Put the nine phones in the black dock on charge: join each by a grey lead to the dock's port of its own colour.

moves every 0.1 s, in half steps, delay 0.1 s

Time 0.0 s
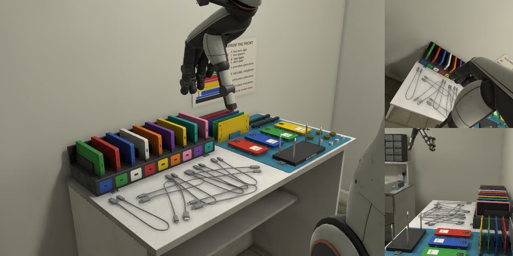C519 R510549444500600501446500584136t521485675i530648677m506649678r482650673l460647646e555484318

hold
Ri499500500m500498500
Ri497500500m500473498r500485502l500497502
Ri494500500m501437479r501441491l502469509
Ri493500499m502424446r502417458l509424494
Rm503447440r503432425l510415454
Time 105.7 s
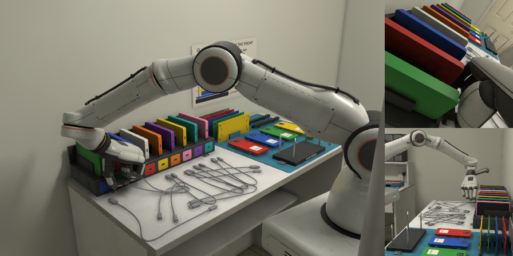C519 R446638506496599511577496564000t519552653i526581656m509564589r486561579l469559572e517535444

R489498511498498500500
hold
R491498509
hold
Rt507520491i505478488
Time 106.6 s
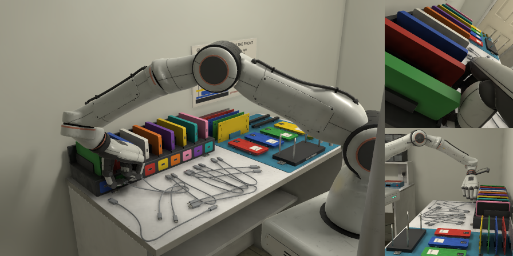C519 R446638506495599511576496564002t519550653i525582657m509564589r486561579l469559572e517534444

R504500496t500499499i500502499
Rt501494501i499506500m500499502r500499502l500499502
R506496494t503489503i499511500m500499508
R509490493t504490502i498512500m500497510r500497508l501499506
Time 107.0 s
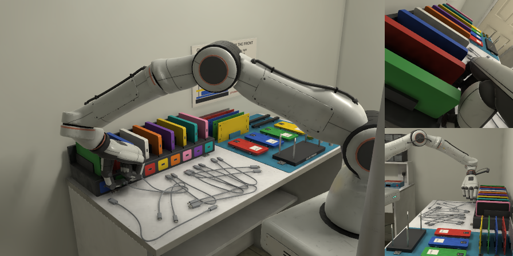C519 R446638505496599511576496565007t520546653i525585656m509563591r486560580l468558573e517534444

R515478489t503497500i498511500m500499510r500498505l502496506
R519470484t502501499i499507500m500500508r500496506l501498508
R518462473t501502500i500499501r500497505
R517464463500496500500i501496500l500501504
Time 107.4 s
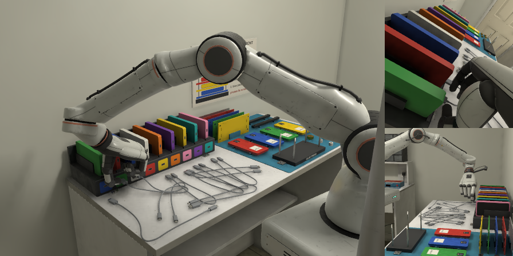C519 R448634502495599511576496565018t523540654i524598656m509562603r486556588l469555581e519529443

R508472446500490502500m500500501r500500503l501500503
R500480430498486504500i500497500r500501502
R490496427498484506500i500499500r500501502
R483512432499482508500r500501502
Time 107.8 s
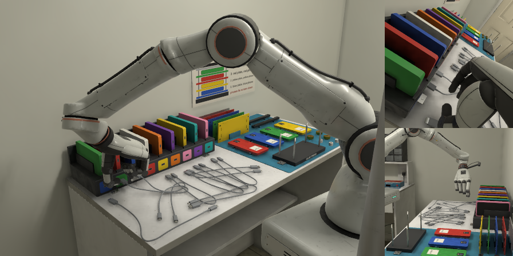C519 R449629490492599510571499571015t524541655i524593656m509562605r486556592l470555585e523520437

R488526455500484506500
R494526479498490504500
R498518494498496504500
hold
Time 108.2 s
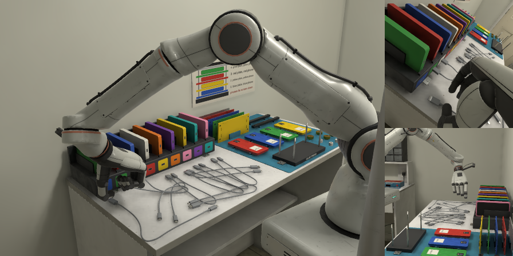C519 R446634482488599509563501577015t524541655i525593656m509562605r486557594l470555585e524518432

hold
hold
R502500502500498500500
R489514511502498502500
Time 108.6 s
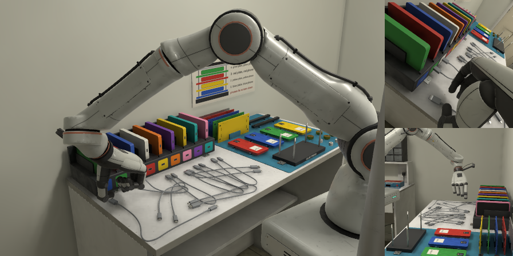C519 R445634482487599508563502578015t524541655i525593656m509562605r486557594l470555585e524517432

R476530518504498504500
R483534513504498504500
R496526504
R502516500
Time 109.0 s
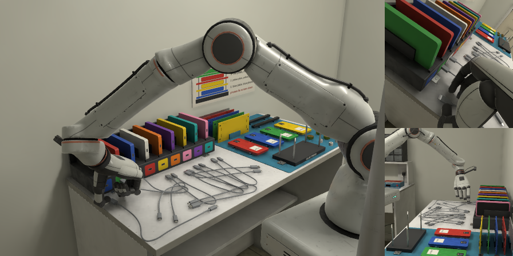C519 R442641484485598510562502579015t524541655i525593656m509562605r486557594l470555585e521522433

R502510498
R502508498
R502506500
R504504500
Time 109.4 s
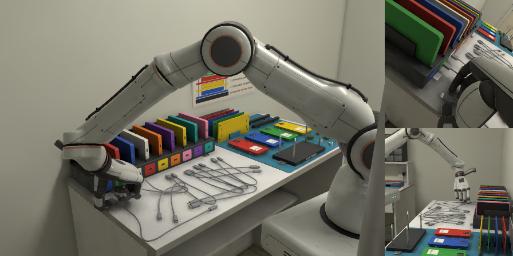C519 R441643484484598510562502579015t524541654i525593656m509562605r486557594l470555585e520523433

Rt501500500
hold
Ri499500501
Rt500502501i499498501
R502504500500502500500t500504501i500496501
R502506498500504500500
R502506498500504500500t500503500i500496500
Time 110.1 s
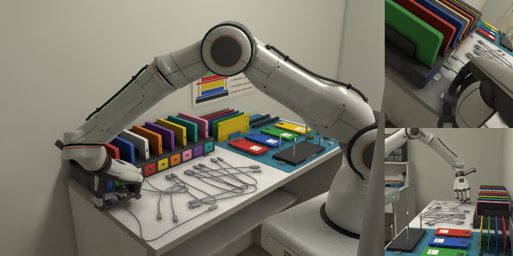C519 R441643484484598510562502578012t524543654i525591656m509562605r486557594l470555585e520524433

Rt500502500i500496500
R504506500500502500500i500496501
R504506500t500502501i500496501
Rt500503501i500496501
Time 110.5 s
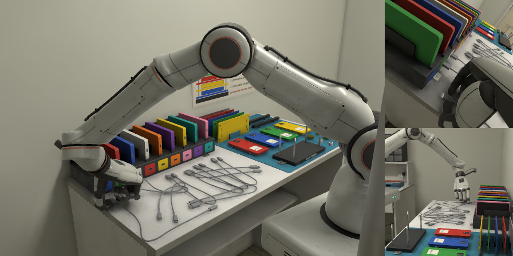C519 R441643484484598511564502577007t524546654i525586656m509562605r486557594l470555585e520524433

Ri500496501
Rt500503500i501496500
R504506498t500499500i500499500
Rt500502499i500498499m500500498r500501498l500500498
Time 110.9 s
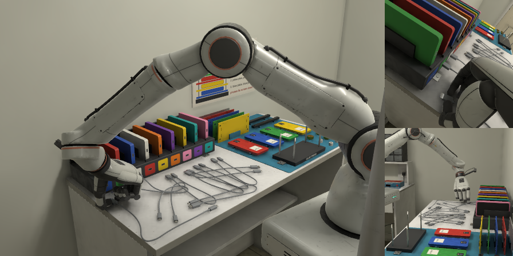C519 R441643484484598511564502577003t525548654i526582656m509562605r486557594l470555585e520524433

Rt500504498i500496498m500499495r500500496l501500496
R504504498r500500496l501501496
Rt501505499i501495499m500500495r500500496l501501496
Rm500500495r500500496l501501496
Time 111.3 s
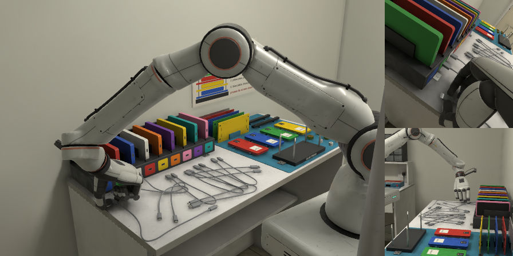C519 R441643484484598511564502577001t525549653i526582655m509561601r486557590l470556581e519524433

Rr500500496
Rt500506498i501494498m500500496r500501496l500501497
R504498500t500507498i501493497m500500496r499501496l500501497
R502488498t500508498m500500496r499501496l500501497
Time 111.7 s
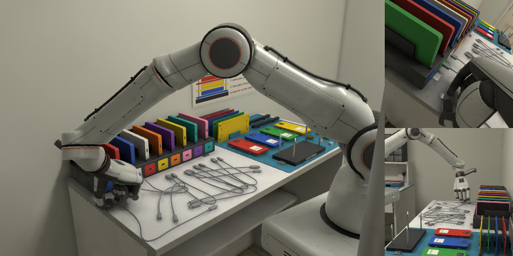C519 R441643484484598511564502577001t525549654i526581656m509561595r487557585l470557577e520524433

R499466490502500500500t501507498m500501497r499501497l500501497
R501446482504502500500t501504498i501496498m500501497r500501497
R530450476500512498500t501503499m500502498r500502499l500501499
R560472475496522498500m500502500r500502499
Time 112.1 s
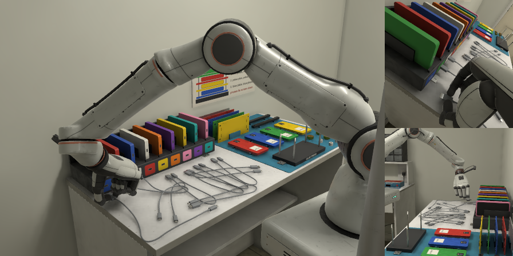C519 R441637483484598513564501577001t525549654i526581656m509562591r486558581l469558573e521521431

R560496479496524500500t500505498i500495498m500501500r499502499
R542512481496520500500t500506498r499502499
R521514488t501507497i501494497l500500499
R508504497i501493497
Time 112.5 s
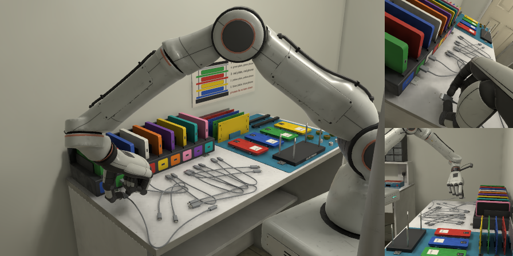C519 R452635478486598512575502566002t524549655i526581657m509564590r485560580l469559573e525516431

Rt501504498i501495498m500501499r500501499
Rt500503499i500496498l501500500
R500498502t500504498i501496498m500500501r500500501l501500501
R489498515t500505498i501495498m500499501
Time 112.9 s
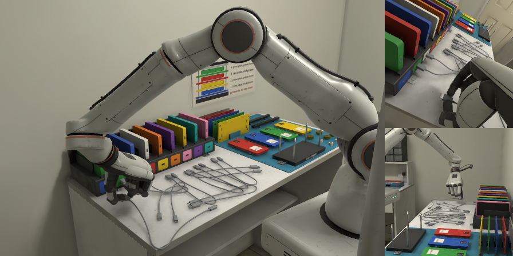C519 R452636477487598512576502565003t525549654i526581657m509564589r486561579l468559572e525516431

R476500530502502498500r500500499l501500500
R465502539502502496500t501505498i501495497m500500499r500500499
R460504543502500496500t501506498i501494497
R465504539502498498500t501507497i501493496
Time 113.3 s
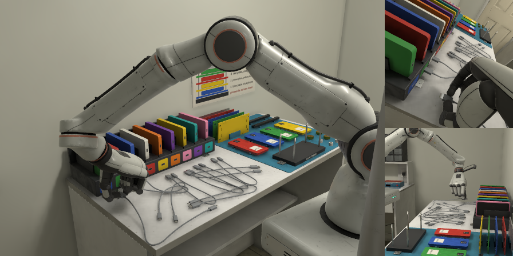C519 R447636483489599513577500564002t524549654i526581657m509564590r486561580l469559572e521522433

R473502532502498498500t501508496i501492496
R482500523t501509496i502491495
R489500515t501508497i502492496
R498500506502500502500t501507498i501493497
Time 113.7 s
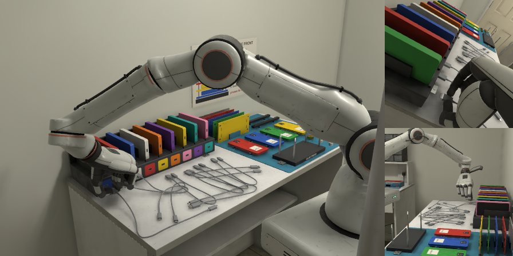C519 R441637490491599514576498565002t525549654i526581656m509564589r486561580l469559572e516531436

Rt501505498i501495497r500501499
hold
hold
R498498504502500502500
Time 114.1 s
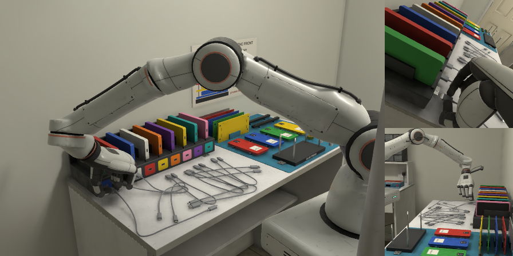C519 R440637491491599514576498565002t525549654i526581656m509564589r486562579l469559572e516532437

R491496509502498504500
R491496511502498504500
R491496511
R493498507502498502500
